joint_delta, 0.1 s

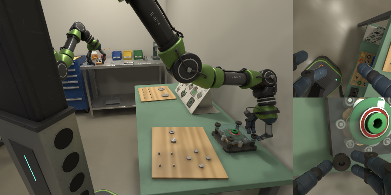R joints 55 27 56 -33 -84 -85, 351 -691 81, 10 6 -99, 82 55 12, 26, tips 0 -23 145, 12 21 147, -12 20 147. L joints 17 5 124 37 -97 127, 512 280 307, 18 3 -98, 66 -75 10, 57, tips 0 31 145, 12 -57 147, -12 -29 147. Torso joints 825. Base. Camera -345 -508 515, 82 40 -41, 42 -91 -3

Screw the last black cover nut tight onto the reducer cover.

R507452575533659200504t500499500i500503500m500504500 L499500500499500501500t500500500i500500500m500499500 B500500500
